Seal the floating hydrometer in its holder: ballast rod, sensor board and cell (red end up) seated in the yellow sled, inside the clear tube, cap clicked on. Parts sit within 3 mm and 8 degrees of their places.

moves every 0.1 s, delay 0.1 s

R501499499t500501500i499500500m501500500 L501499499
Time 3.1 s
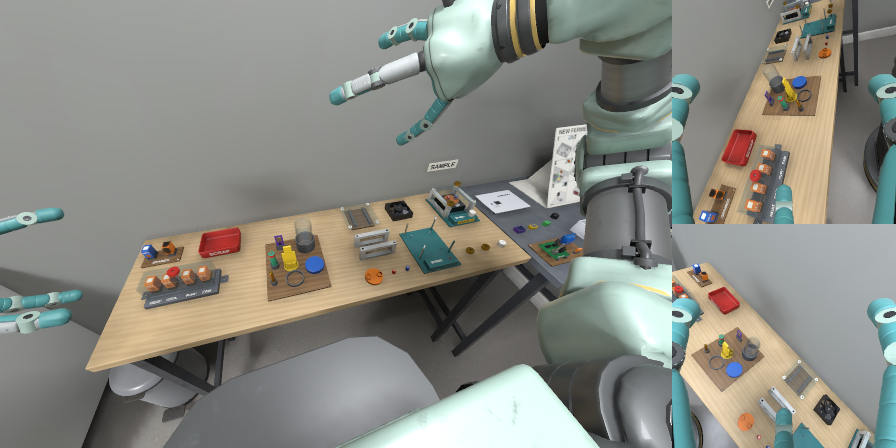C544 R519521347437550559573513567142t500418647i571541647m429541647e607537328 L410564296570542559567491427142t500582647i571459647m429459647e366584208

R500501499t500509500i492496500m508496500
R499504499499500500500t500512500i490494500m510494500
R495510498498501500500t500511500i491494500m509494500
R492518498496502499500t500507499i491495499m509495499
R486527497495503498500t500506500i491495500m509495500
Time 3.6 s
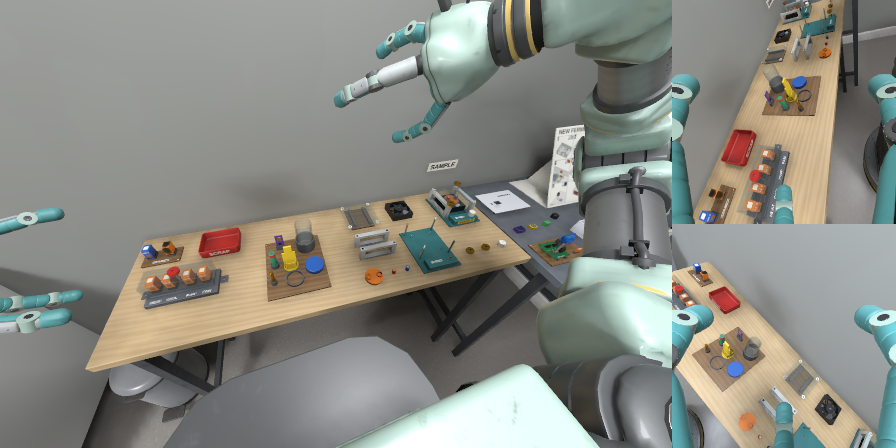C544 R518523347437551559573514567122t500431647i560534647m440534647e606538329 L410564296570542558567491427142t500582647i571459647m429459647e366584208

R481535496493503498500t500505500i491495500m509495500
R475544496491505498500t500506500i490494500m510494500
R470551495488506497500t500507500i490494500m510494500
R464557495487507497500t500508500i490494500m510494500
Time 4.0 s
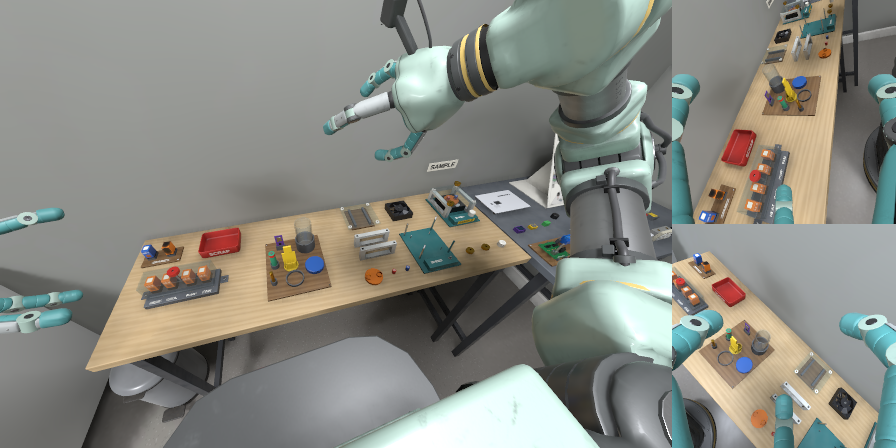C544 R511536346441558557577517562099t500439647i548528647m452528647e599541334 L410564296570542558567491427142t500582647i571459647m429459647e366584208

R460559494486508496500t500508500i490494500m510494500
R458560494485509496500t500508500i490494500m510494500e446518524
R456559493485510495500t500508500i490494500m510494500
R455559493485511495500t500509500i489494500m511494500
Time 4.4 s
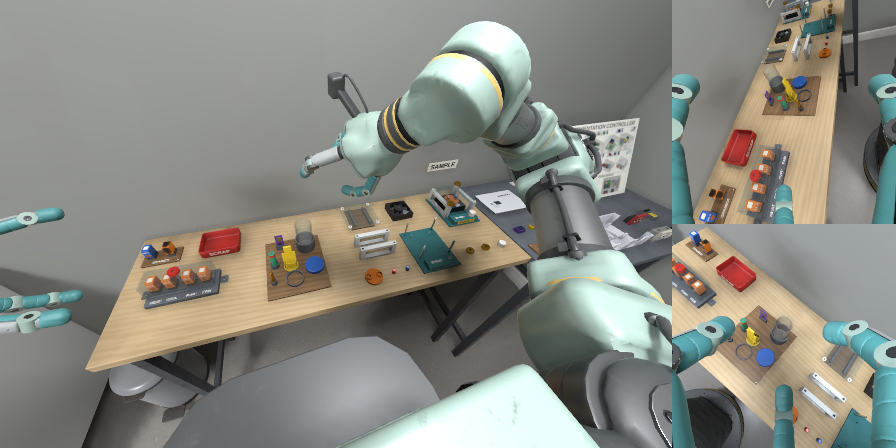C544 R498557345449569551583523551073t500449647i536521647m464521647e583546342 L410564296570542558567491427142t500582647i571459647m429459647e366584208

R454558493485511495500t500512500i494497500m506497500e445513515
R453558494485512495500t500512500i495497500m505497500e447506511
R454557494485512494500t500512500i497498500m503498500e448503508
R455558494486512494500t500504499i493496498m507496498e447504505
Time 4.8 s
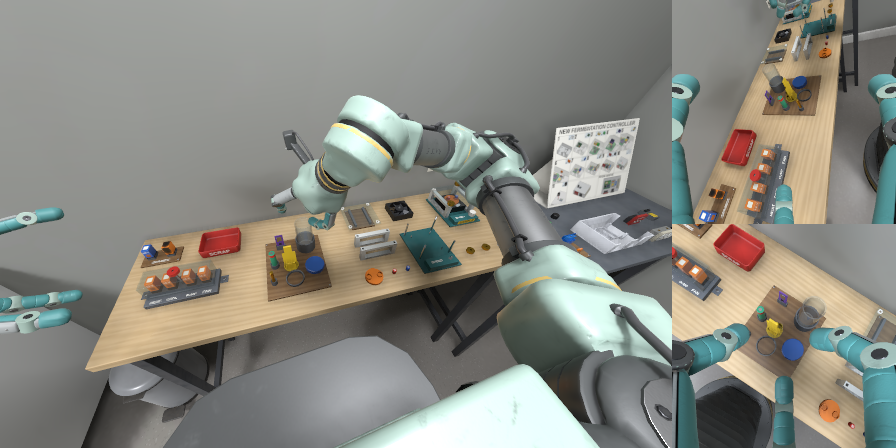C544 R482577342460581544590525535051t500463647i528516647m472516647e564549346 L410564296570542558567491427142t500582647i571459647m429459647e366584208

R457560494487512494500t500514496i480488492m520488492e447512503
R461562495488511494500t500504499i496498499m504498499e451517500
R465562495490510494500t500513497i489493495m511493495e455521498
R473560496492509495500t500497502i511506504m489506504e462522496
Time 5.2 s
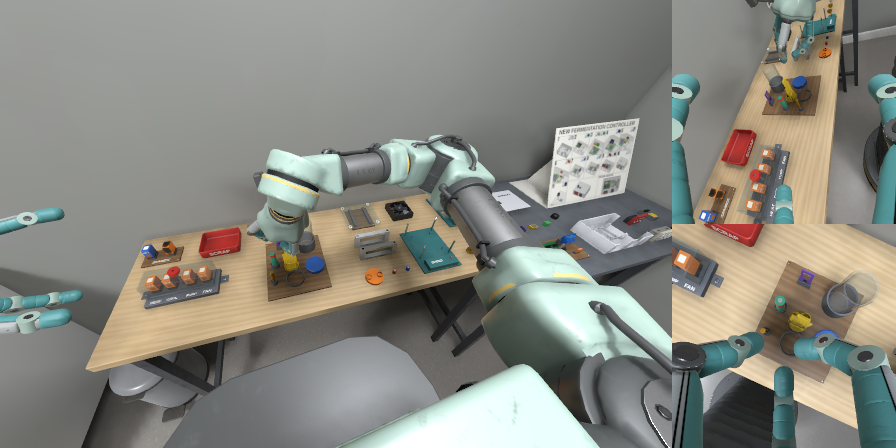C544 R468598341473590535596522518027t500473645i516509643m484509643e547553346 L410564296570542559567491427142t500582647i571459647m429459647e367584208

R480556497493507496500e472523496
R488548498495505497500e482525496
R494540498497503498500i504503501m496503501e488525496
R497529498498501499500e494520497
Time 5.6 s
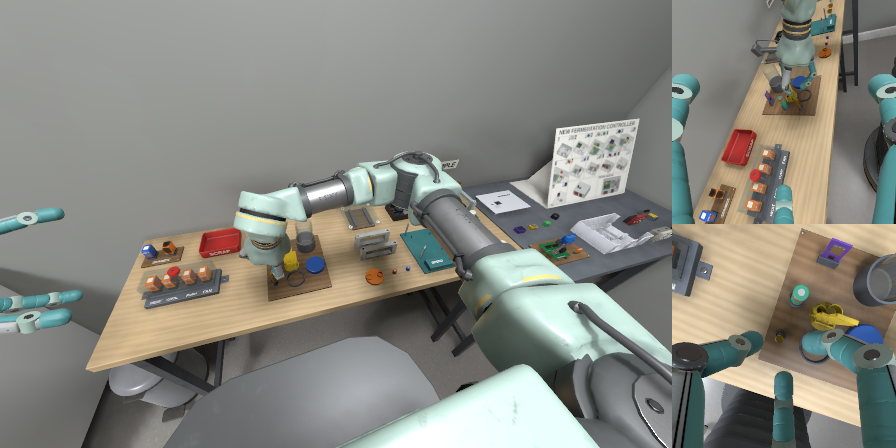C544 R461618340480593530598518509041t500471646i525514647m475514647e539561345 L410564296570542558567491427142t500582647i571459647m429459647e367584208

R500519499e496510498
R501510500
R501504499500500500500
hold
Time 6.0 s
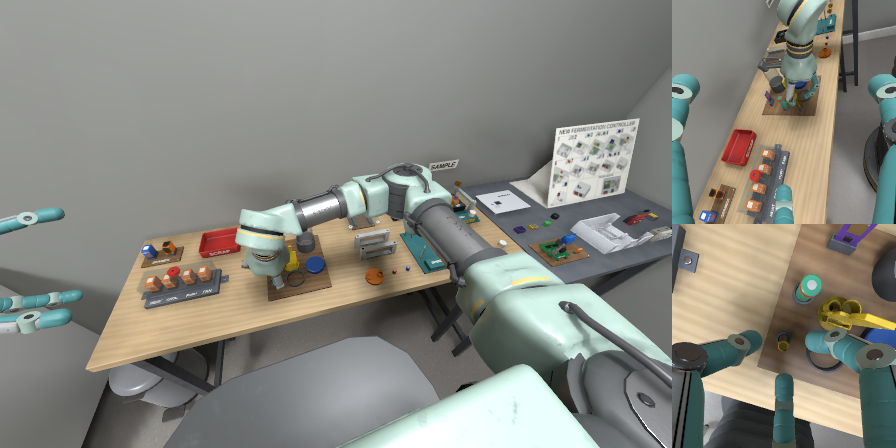C544 R460624340481594529598517508043t500470646i525515647m475515647e538563344 L410564296570542558567491427142t500582647i571459647m429459647e367584208

R501499499
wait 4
R502498499
R503497499
hold
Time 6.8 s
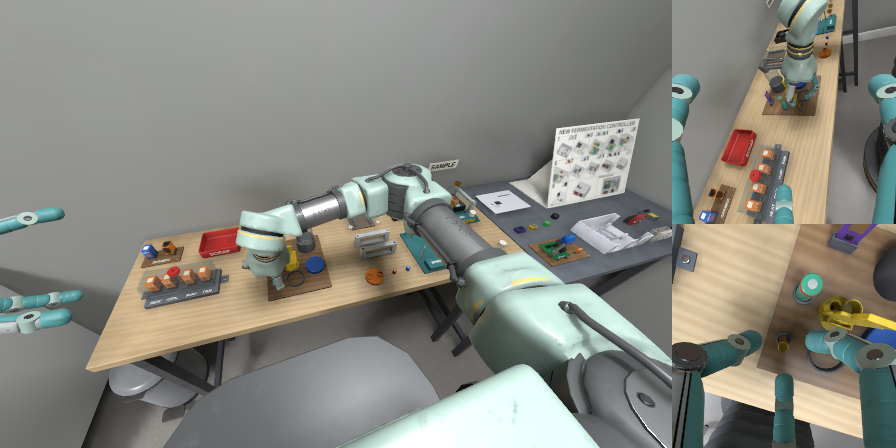C544 R460624340481594529598517508043t500470646i525515647m475515647e538563344 L410564296570542558567491427142t500582647i571459647m429459647e367584208

hold
hold
R501501499
R500504499
R500509498
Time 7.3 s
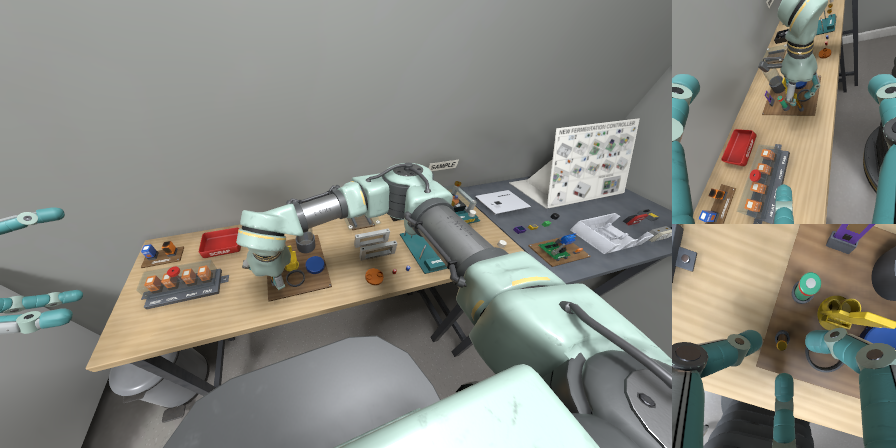C544 R461625339481594529598517508043t500470646i525515647m475515647e539564344 L410564296570542558567491427142t500582647i571459647m429459647e367584208

R500511499
R501511499
R501508500e497502499
hold
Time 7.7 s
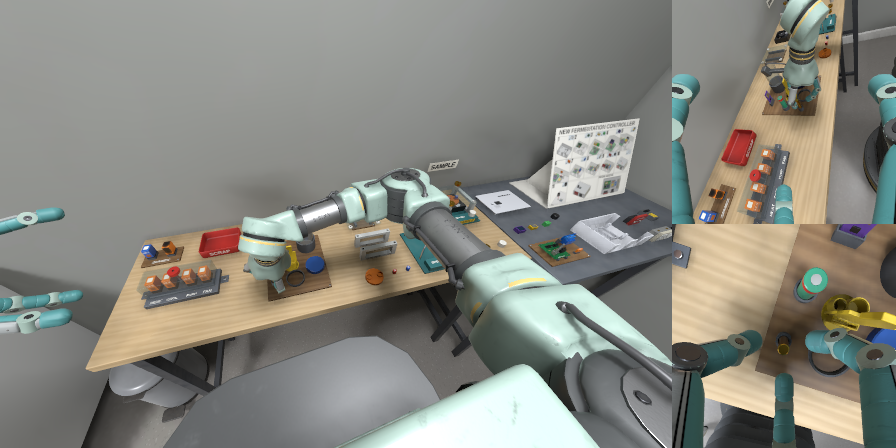C544 R460628339481594529598517508043t500470646i525515647m475515647e538566344 L410564296570542558567491427142t500582647i571459647m429459647e367584208

R501501499
hold
hold
Rt500509500i491495500
Rt500514501i492495502
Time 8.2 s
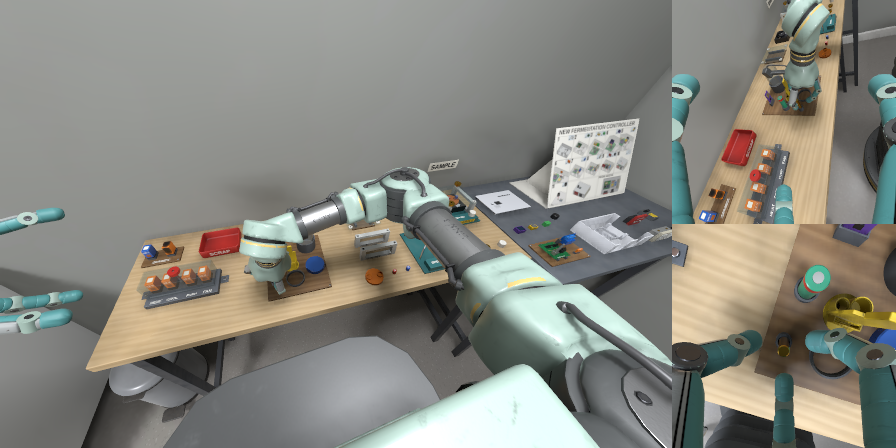C544 R460629339481594529598517508040t500472647i524514647m475515647e538565344 L410564296570542558567491427142t500582647i571459647m429459647e367584208

Rt500515500i491495501
Rt500510500i490494499
hold
hold
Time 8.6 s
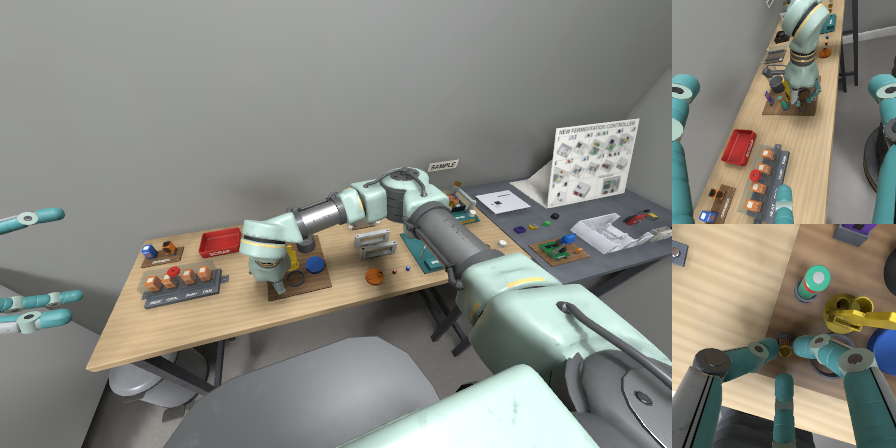C544 R460629339481594529598517508022t500487647i513508647m475515647e538565344 L410564296570542558567491427142t500582647i571459647m429459647e367584208

Rt500502499i496498499
Ri495496499
Rt500504498i494495498
Rt500504498i493494497
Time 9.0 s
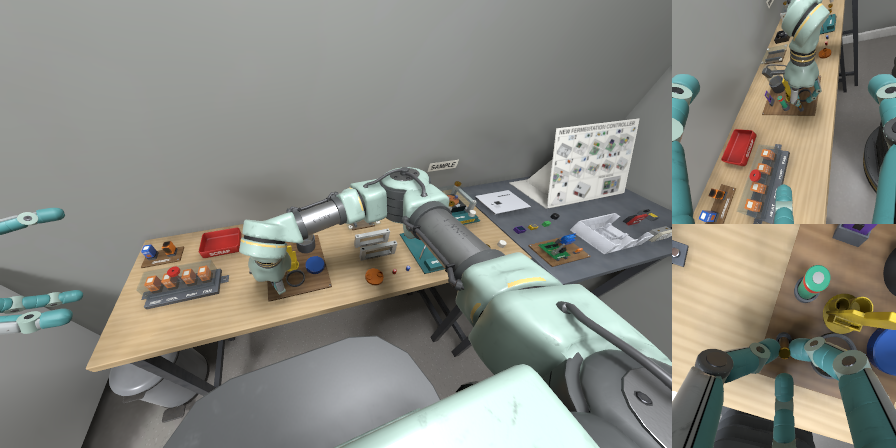C544 R460629339481594529598517508020t500487647i511507648m475515647e538565344 L410564296570542558567491427142t500582647i571459647m429459647e367584208

Rt500505498i493494496
Rt500505497i494493494
hold
hold
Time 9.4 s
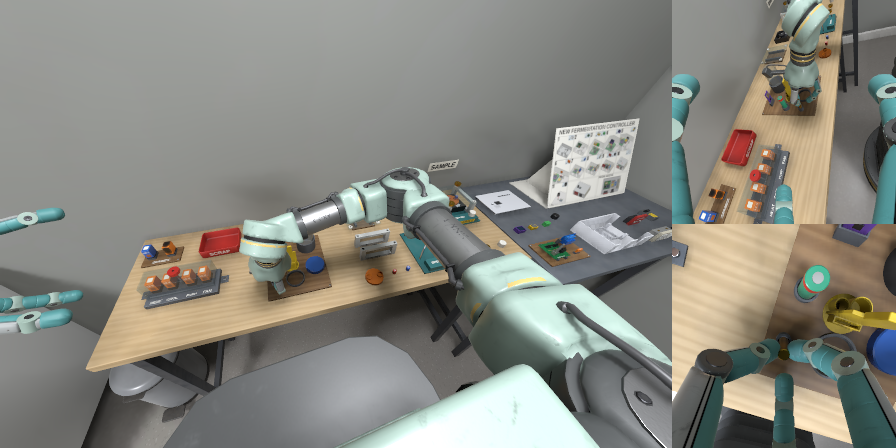C544 R460629339481594529598517508019t500488646i509506646m475515647e538565344 L410564296570542558567491427142t500582647i571459647m429459647e367584208

R502493499
R502486499
R502472501500501500500
R502460503500502500500
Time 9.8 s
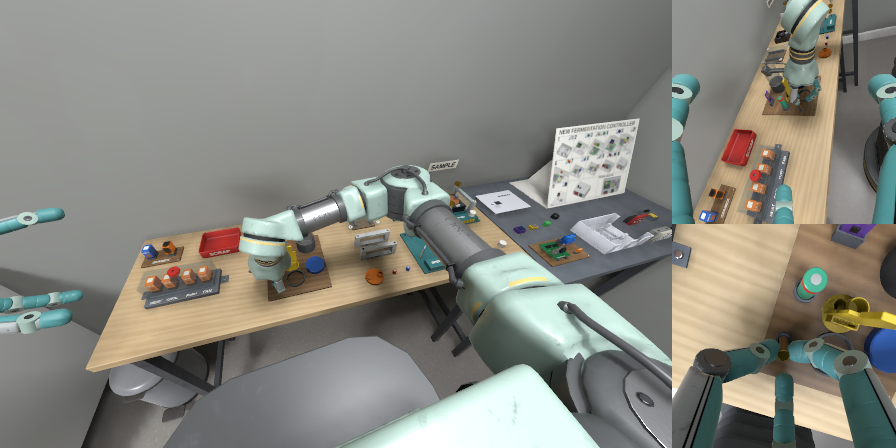C544 R461626339481594529598517507019t500488646i509506646m475515647e538563344 L410564296570542558567491427142t500582647i571459647m429459647e367584208

R505450510499505500500
R507445517498508499500
R511445526497512500500
R513447532496514500500
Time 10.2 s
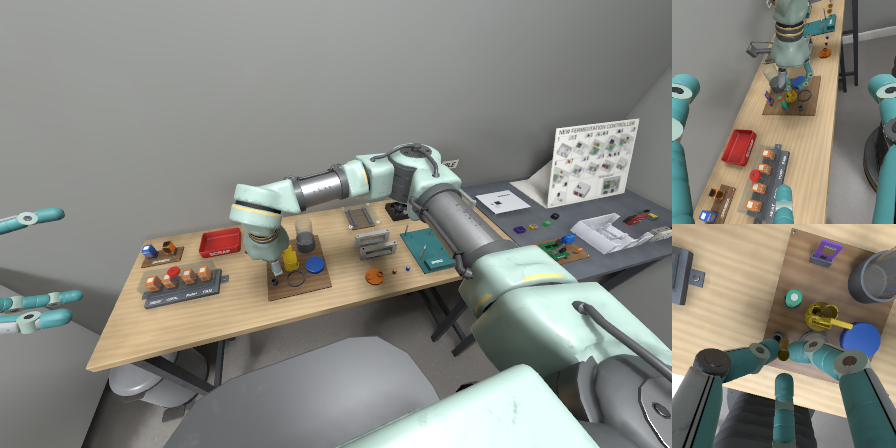C544 R462611343484594528599517501019t500488646i509506646m475515647e539554345 L410564296570542559567491427142t500582647i571459647m429459647e367584208

R514457532496514500500
R512470528496513500500
R509492520498510500500
R505513513499506500500
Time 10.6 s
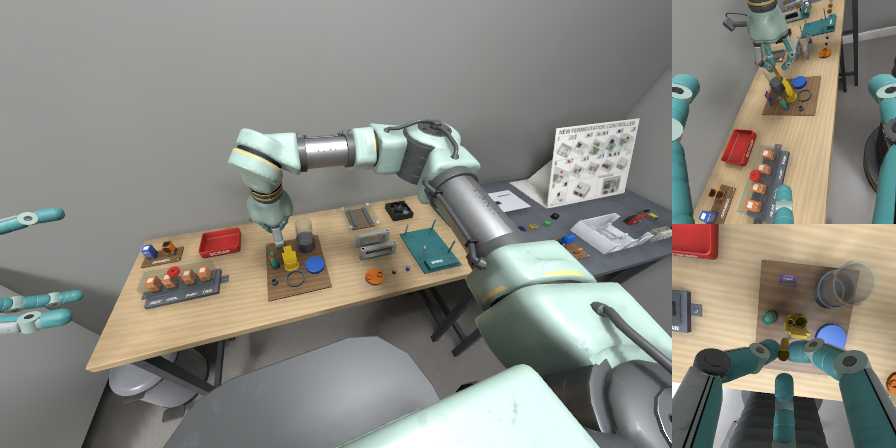C544 R466598354488596526597517483019t500488646i509506646m475515647e543544345 L410564296570542559567491427142t500582647i571459647m429459647e367584208

R503533506
R502544502e499535501 Le500500501
R502547500
R502544499
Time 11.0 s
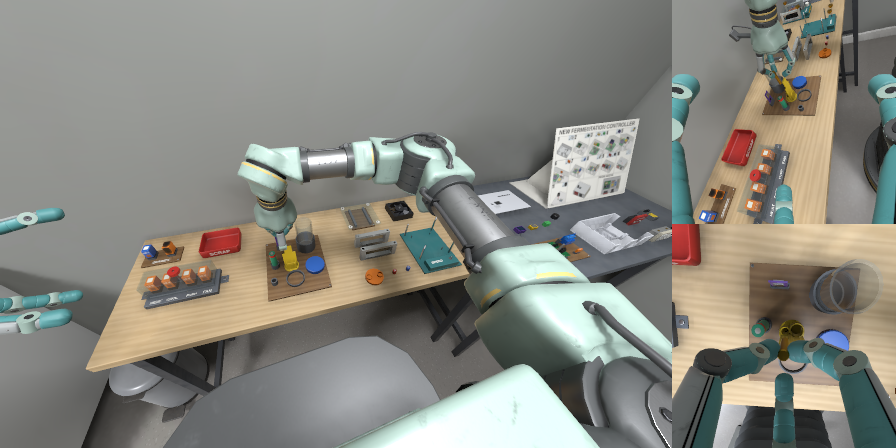C544 R466611356489596526597516481019t500488646i509506646m475515647e544553346 L410564296570542559567491427142t500582647i571459647m429459647e367584208

R502533499
R502522499
R501510499
R501504499
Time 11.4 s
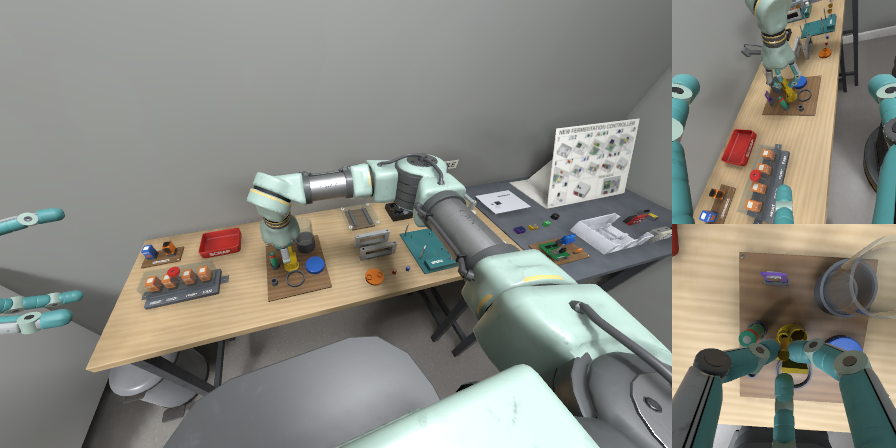C544 R467620356489596526597516481019t500488646i509506646m475515647e544559345 L410564296570542559567491427142t500582647i571459647m429459647e367585208

R501500499
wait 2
R501500500499500502500
R502501500498500503500
R502503500498500503500
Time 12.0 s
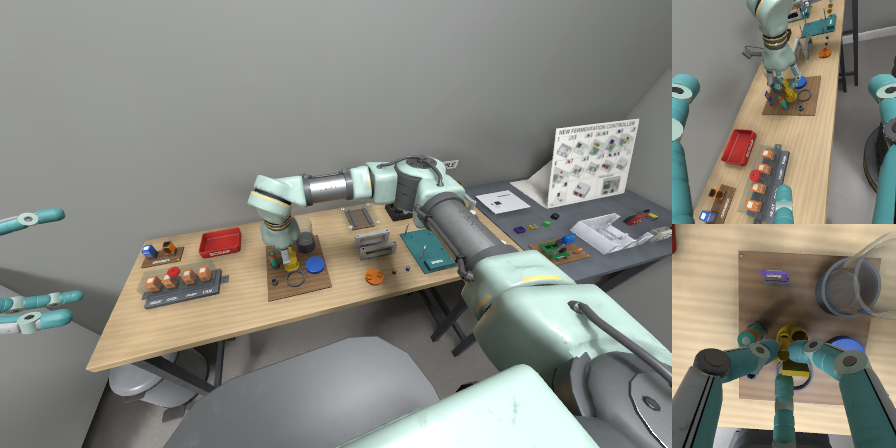C544 R466621356488596526597517481019t500488646i509506646m475515647e544561345 L410564296570542558567491427142t500582647i571459647m429459647e367585208

R502503500
R501504500
R501506500
R501510499
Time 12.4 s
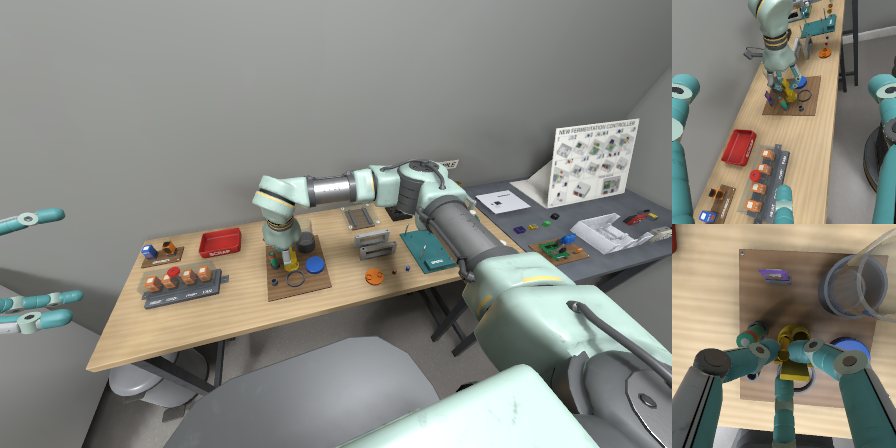C544 R467623356486596524596519481019t500488646i509506646m475515647e545562345 L410564296570542558567491427142t500582647i571459647m429459647e367585208

R501513498
R501512498
R501509499
hold
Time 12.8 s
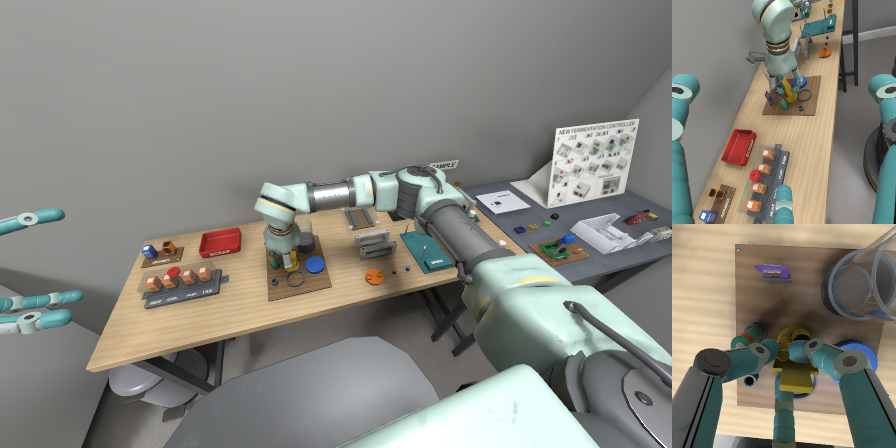C544 R467627356486596524596519481019t500488646i509506646m475515647e545565345 L410564296570542559567491427142t500582647i571459647m429459647e367585208

hold
hold
hold
R502493499t500501500i500500501
R502485499t500501500i499500500
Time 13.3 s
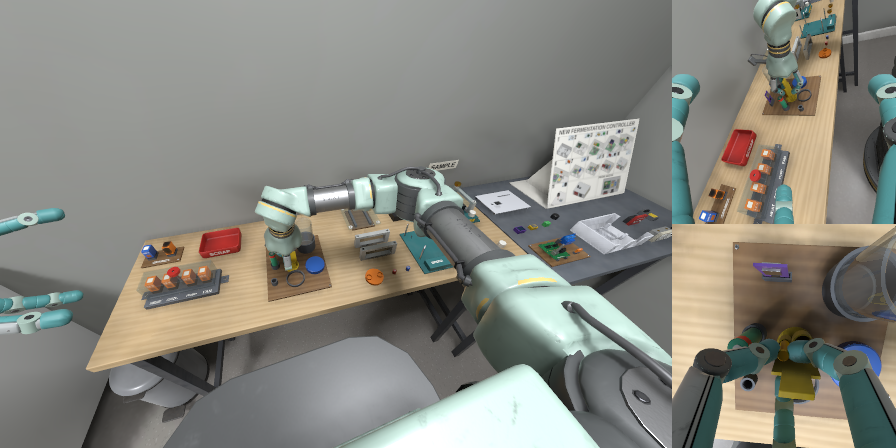C544 R466628356486596524596519481019t500488646i509507646m475515647e545566345 L410564296570542559567491427142t500582647i571459647m429459647e367585208

R502469500t500499500i501500500m499501500
R501456500t500498500i502500499m498501500
R501449501499502501500m499500500
R500450501498505501500t500498500m502499500
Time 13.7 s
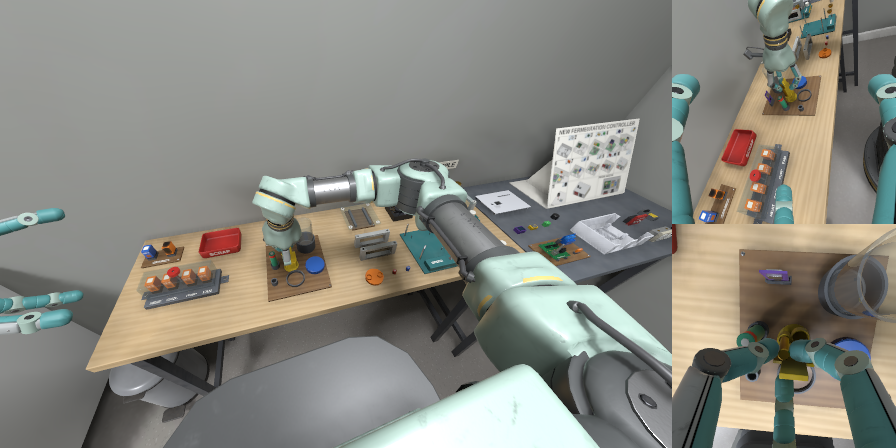C544 R467620356486596524596519481022t500486647i511508646m474515647e545560345 L410564296570542558567491427142t500582647i571459647m429459647e367585208

R498463506495513501500t500495500i505502501m504497500
R495476513492523502500t500495500i505502501m506497500
R491490521488536502500i505502501m506496500
R488499527485547502500m505497500
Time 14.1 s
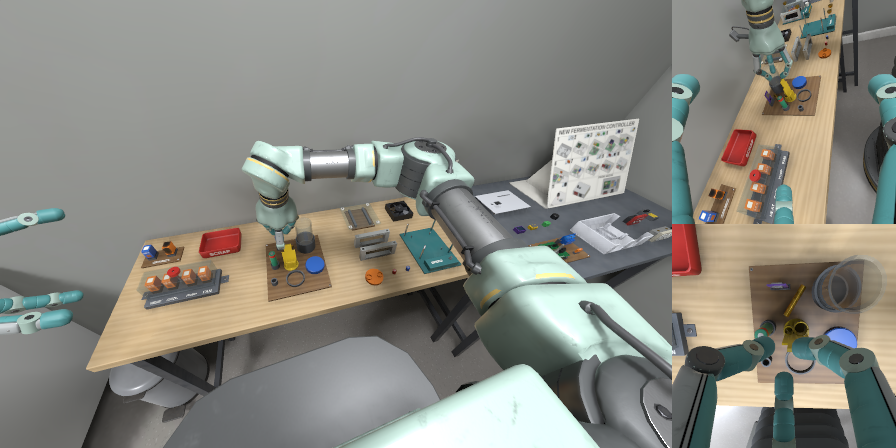C544 R465606359488597520591519463026t500481647i516509647m478513647e542552346 L410564296570542559567491427142t500582647i571459647m429459647e367585208

R486510530484553501500e459515492
R486520530485555499500m502499500
R488531526487548498500
R491536521491539497500
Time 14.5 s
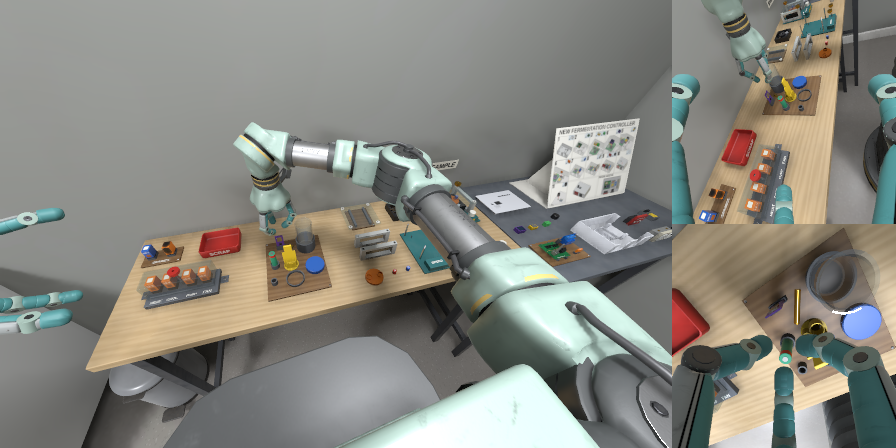C544 R461609368495600508560509420025t500480647i518510647m482511647e532555343 L410564296570542559567491427142t500582647i571459647m429459647e367584208

R496533513495525498500
R499524507498514499500
R501513502
hold
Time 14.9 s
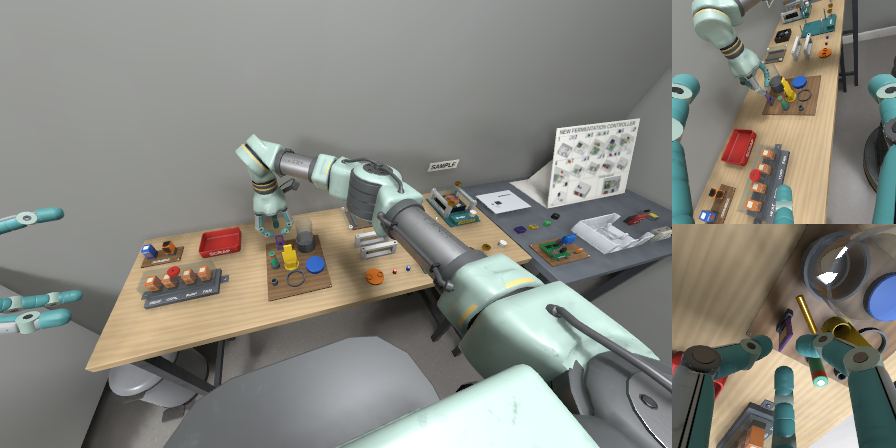C544 R459621373500600500527500404024t500480647i518510647m482510647e521562339 L411563296570542558567491427142t500582647i571459647m429459647e367584208

hold
hold
R502501498t500498500i502501500m498501500
R502504498
R502509498t500498500
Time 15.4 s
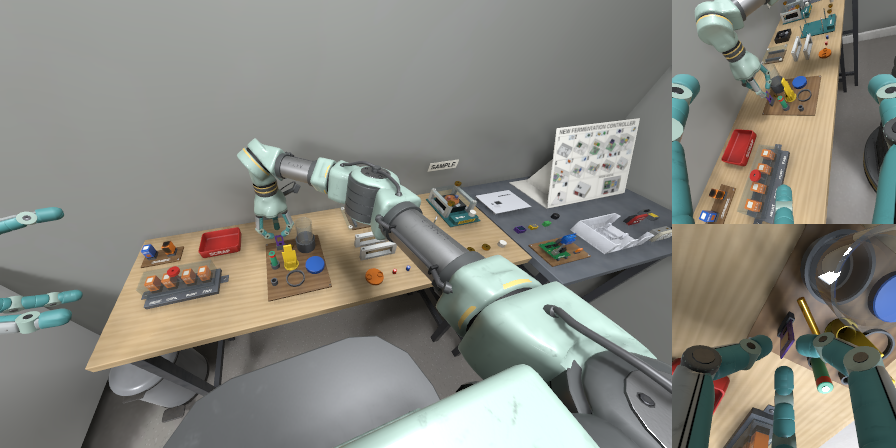C544 R458622373500600500526500403025t500480647i518510647m482510647e521562339 L410563296570542559567491427142t500582647i571459647m429459647e367584208

R502512499
R502511499
R502508499
hold
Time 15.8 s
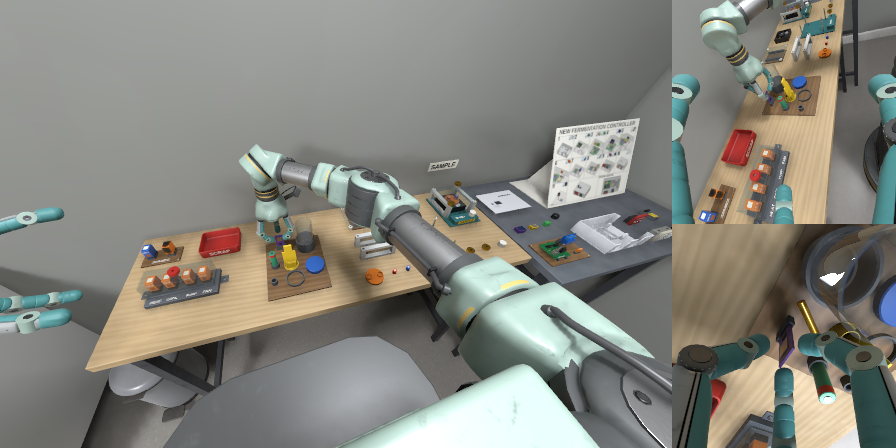C544 R459626373500600500526500403029t500478647i519511647m480511647e521565339 L410563296570542558567491427142t500582647i571459647m429459647e367584208

hold
hold
hold
Rt500504501i497498501m503498501
hold
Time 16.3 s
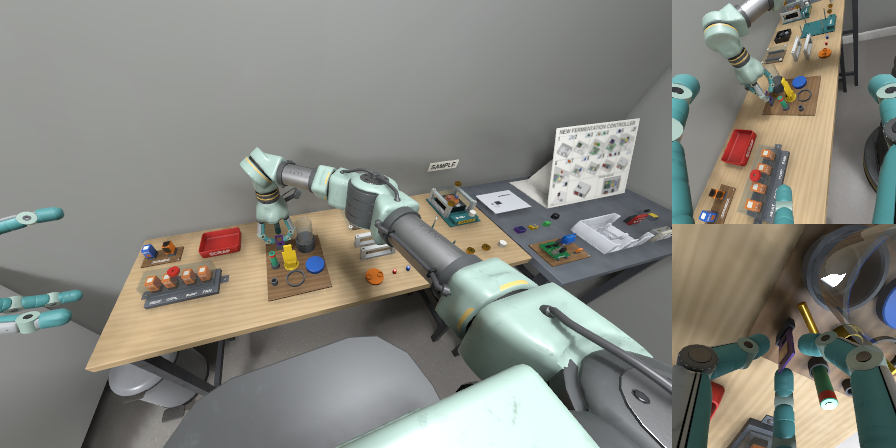C544 R459627373500600500526500403029t500478647i519511647m480511647e521565339 L410563296570542558567491427142t500582647i571459647m429459647e367584208

Rt500505501
Rt500505500i496498500m503498500
Rt500506499i496498499m504498500
Rt500507499i495497499m504498500
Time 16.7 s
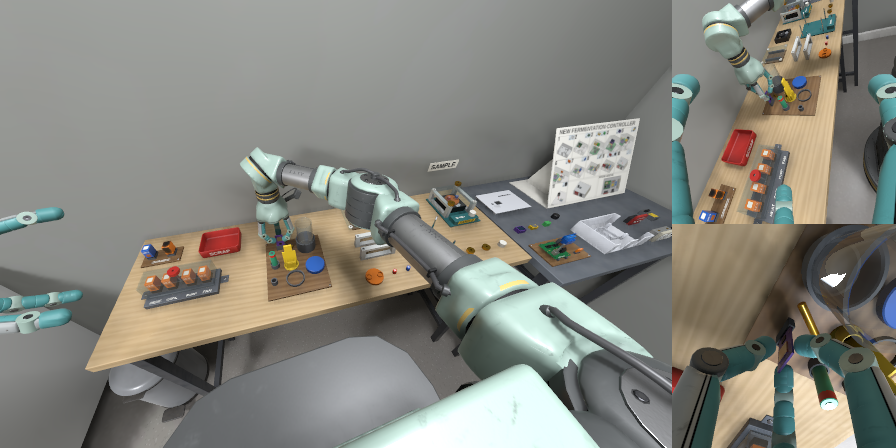C544 R459627373500600500526500403017t500485648i515508648m485509648e521565339 L410563296570542558567491427142t500582647i571459647m429459647e367584208

Rt500507498i495497499m505498499
Rt500508498m504498499
Rt500508497i495497498m504497499
Rt500508497i494496497m505496498
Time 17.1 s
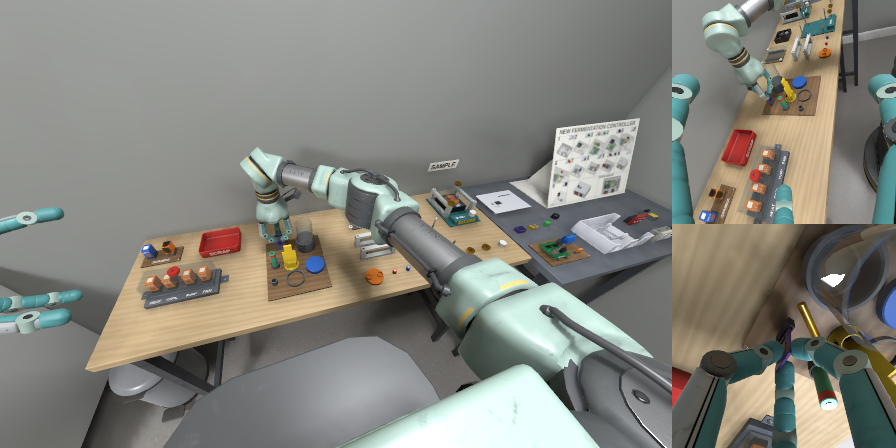C544 R459627373500600500526500403009t500491647i512508648m488508648e521565339 L410563296570542558567491427142t500582647i571459647m429459647e367584208

Rt500509496i494494497m506494497
Rt500510495m505493496
Rt500511494i495492496
Rt500512493i496492496m504492496
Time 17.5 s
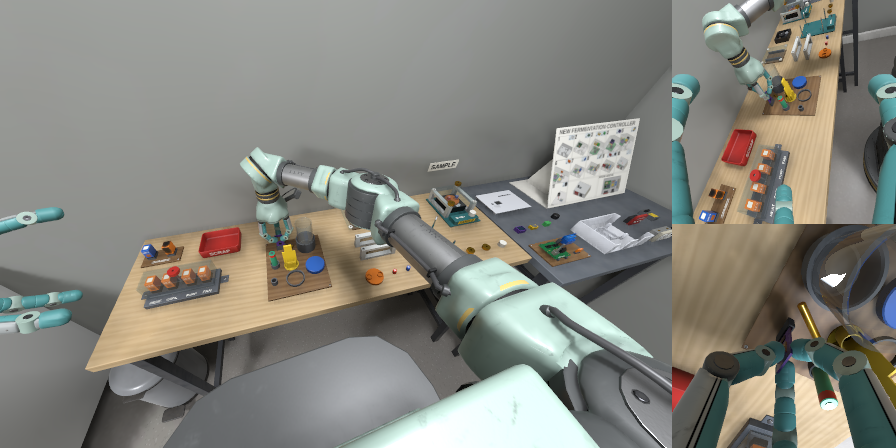C544 R459627373500600500526500403008t500492647i511508648m488508648e521565339 L410563296570542558567491427142t500582647i571459647m429459647e367584208

R501495499
R501489499
R501477499500499500500
R502462498500498500500
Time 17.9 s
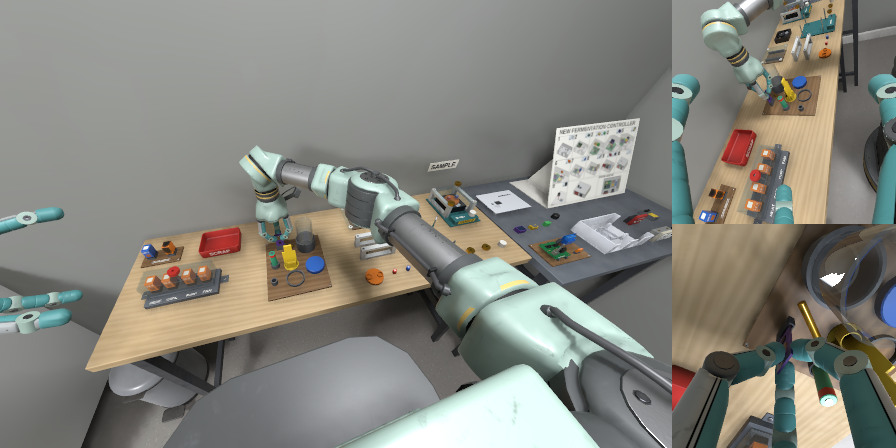C544 R458625373500600500526500403007t500493646i511508647m488508647e521565339 L410563296570542558567491427142t500582647i571459647m429459647e367584208

R503451496499493499500
R504447494498484499500
R505453491497471499500
R507465488496459498500
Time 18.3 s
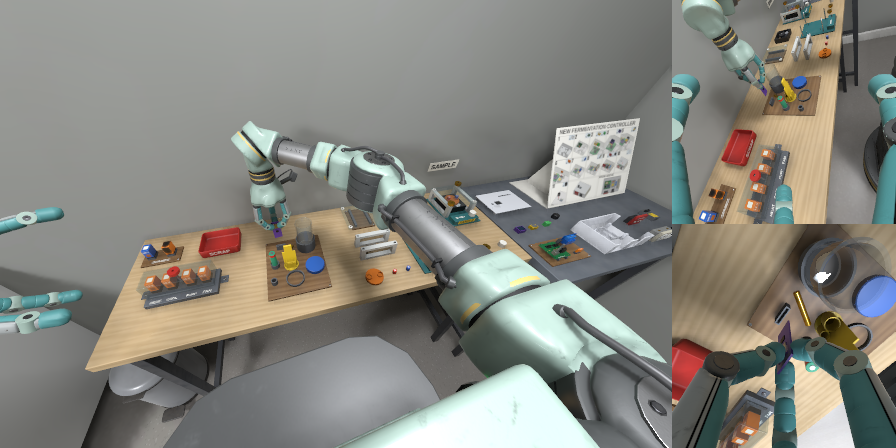C544 R459608372501600499541498409007t500493646i511508647m488508647e522552340 L410563296570542558567491427142t500582647i571459647m429459647e367584208

R509478485496449497500
R509486483496444496500e499485498
R509491482496441495500
R509493482497440495500
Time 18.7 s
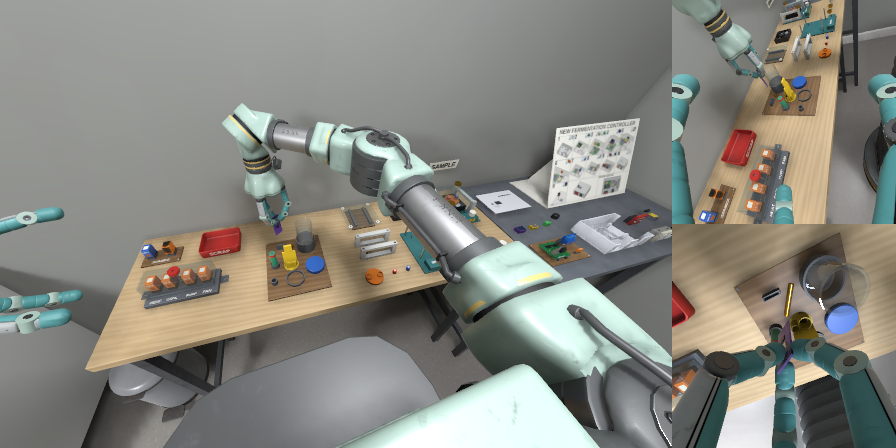C544 R462602367507600496586492450007t500493646i511508647m488508647e523545340 L410563296570542558567491427142t500582647i571459647m429459647e367584208

R510493482498440494500
R510493482499440494500
R510493482500440494500
R510494481501440495500
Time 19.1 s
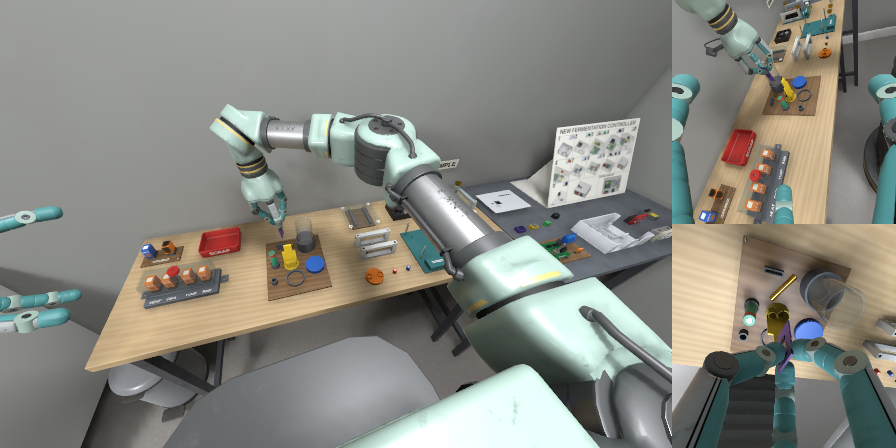C544 R464600362514599502599486509007t500493646i511508647m488508647e524541340 L410563296570542558567491427142t500582647i571459647m429459647e367584208

R510493481502440495500e513486502
R510494481503440495500
R510493482504440496500
R511494482504440496500
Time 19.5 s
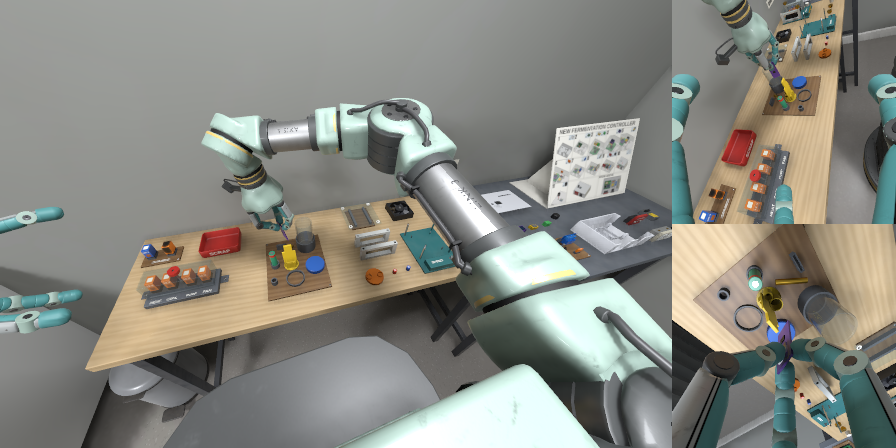C544 R467599357514598515569479570007t500493646i511508647m488508647e528535341 L410563296570542558567491427142t500582647i571459647m429459647e367584208

R511493482504441497500
R511494482505443498500
R510498485504450500500e528498505
R508505487503460500500
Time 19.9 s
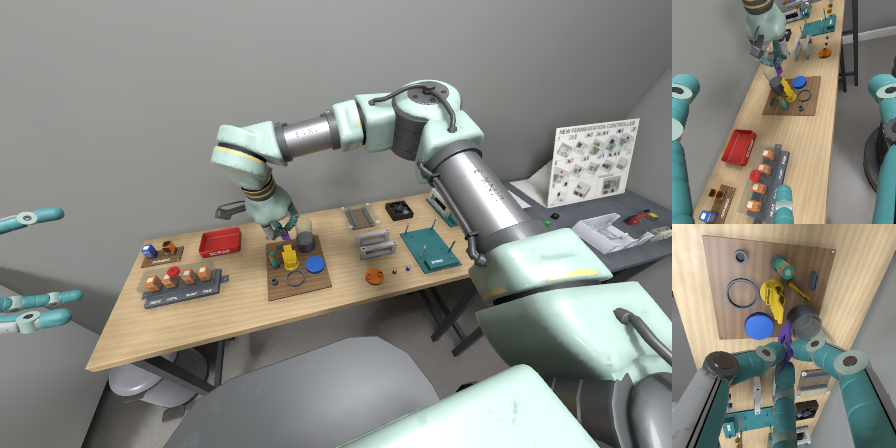C544 R470597351501596528502472596007t500493646i511508647m488508647e539529342 L410563296570542558567491427142t500582647i571459647m429459647e367584208

R506516492502472501500
R504530495501484500500
R503541498
R501546498
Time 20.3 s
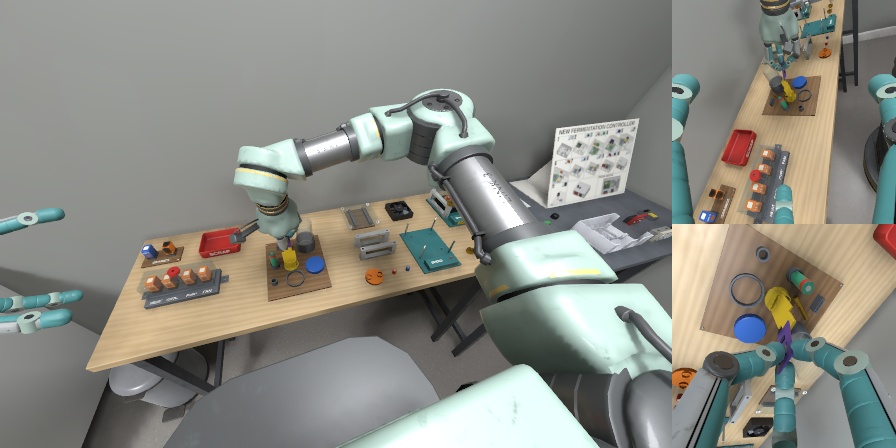C544 R471604349493596529478471593007t500493646i511508647m488508647e543533344 L410564296570542559567491427142t500582647i571459647m429459647e367584208

R501542498
R501532499
R502519499
R502508499501500501500
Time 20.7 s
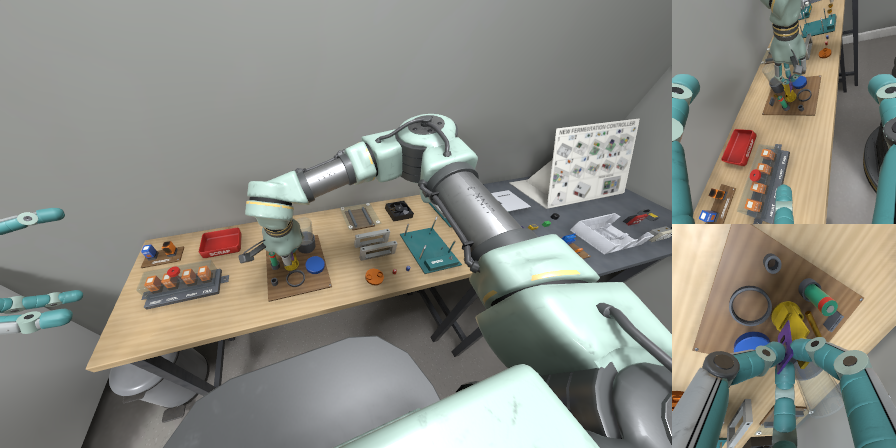C544 R471618349493596528478471593007t500493646i511508647m488508647e542543345 L410564296570542558567491427142t500582647i571459647m429459647e367584208

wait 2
R501499499500500500500
hold
R501499500
R501500501
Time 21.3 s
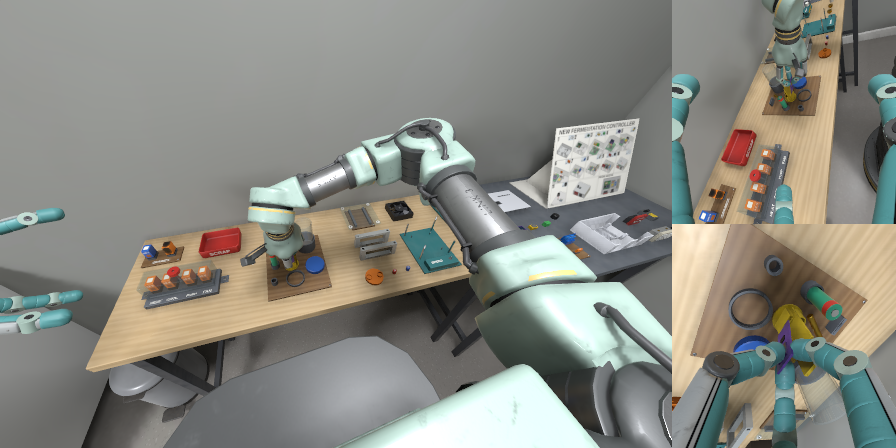C544 R471619349493595529478470593007t500493646i511508647m488508647e542544345 L410564296570542558567491427142t500582647i571459647m429459647e367584208

R500501502501500499500
R499502503502500499500
R499502503
R500502502
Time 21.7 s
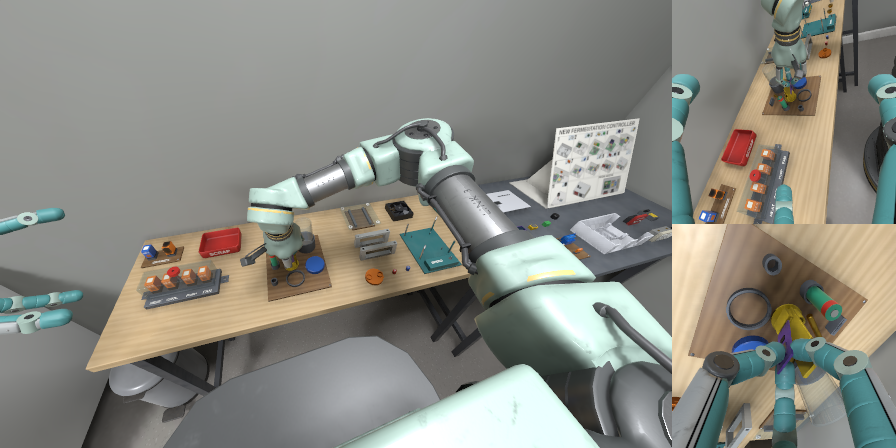C544 R470620350494595530477469592007t500493646i511508647m488508647e540544345 L410564296570542558567491427142t500582647i571459647m429459647e367584208

R501503501
R501504500
R501505500
R501504499
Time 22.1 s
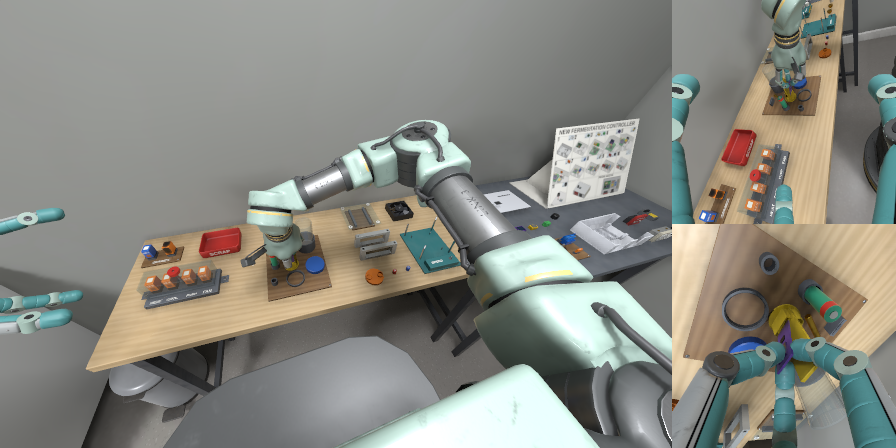C544 R470621350494595531477469592007t500493646i511508647m488508647e540545345 L410564296570542558567491427142t500582647i571459647m429459647e367584208

R501504499
hold
hold
hold
